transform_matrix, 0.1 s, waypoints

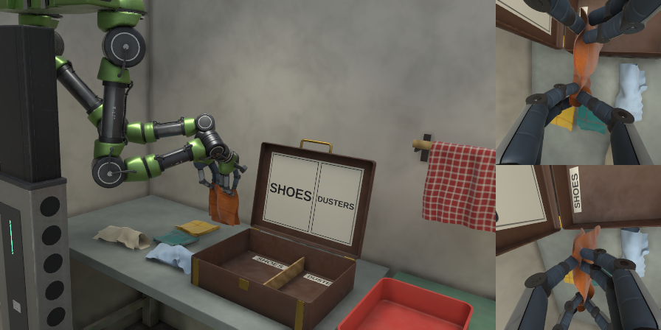R 457 -368 1067, 30 4 -95, -95 1 -30, 0, tips 0 -8 146, 12 11 146, -12 7 148. L 457 -273 1066, 29 -21 -93, -96 0 -29, 0, tips 0 7 143, 12 -8 147, -12 -12 145. Base. Camera -780 -1299 1532, 80 56 -23, 58 -81 5
right matrix: 0.006 -0.954 0.300 0.457 -0.999 0.007 0.042 -0.368 -0.043 -0.300 -0.953 1.067; gripper: 0.000; thumb: 0.000 -0.008 0.146; index: 0.012 0.011 0.146; middle: -0.012 0.007 0.148
left matrix: -0.064 -0.956 0.287 0.457 -0.978 0.002 -0.211 -0.273 0.201 -0.294 -0.934 1.066; gripper: 0.000; thumb: 0.000 0.007 0.143; index: 0.012 -0.008 0.147; middle: -0.012 -0.012 0.145
base: 0.000 0.000 0.000

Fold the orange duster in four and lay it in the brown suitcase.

right matrix: 0.016 -0.954 0.299 0.457 -0.999 -0.002 0.046 -0.368 -0.043 -0.299 -0.953 1.067; thumb: 0.000 0.007 0.139; index: 0.012 0.004 0.143; middle: -0.012 -0.008 0.141
left matrix: -0.064 -0.956 0.287 0.457 -0.978 0.003 -0.210 -0.273 0.199 -0.294 -0.935 1.066; thumb: 0.000 -0.002 0.140; index: 0.012 0.003 0.142; middle: -0.012 -0.006 0.143
base: 0.000 -0.044 0.002
